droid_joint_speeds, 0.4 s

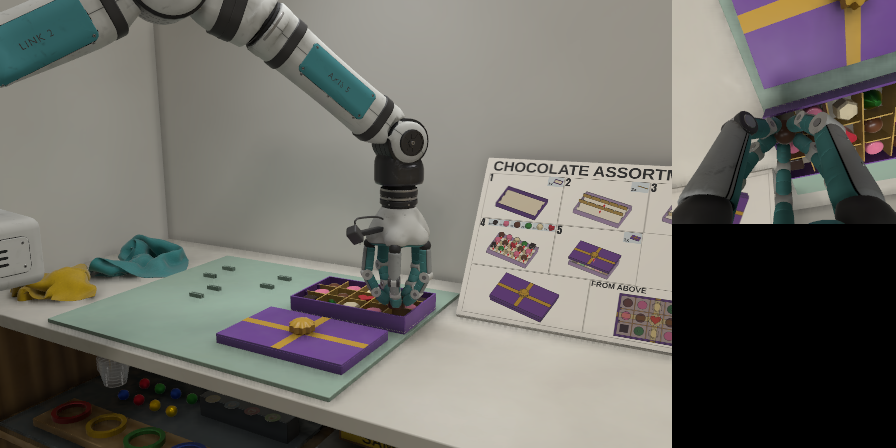R joints 25 54 73 0 52 -55, 653 -275 65, 0 1 -100, 87 49 0, 21, tips 0 -19 146, 19 -6 147, 11 15 146, -11 14 147, -17 -5 147. Torso joints 734. Base. Camera -159 -847 401, 74 64 -21, 65 -76 -1

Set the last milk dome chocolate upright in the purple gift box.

[-0.01, 0.01, -0.01, 0.00, 0.01, 0.01, 0.96, 0.000, 0.000, 0.000, 0.000, 0.000, 0.000, 0.000, 0.000, 0.000, 0.000, 0.000, 0.000, 0.000, 0.000, 0.000, 0.000, 0.000, 0.000, 0.000]
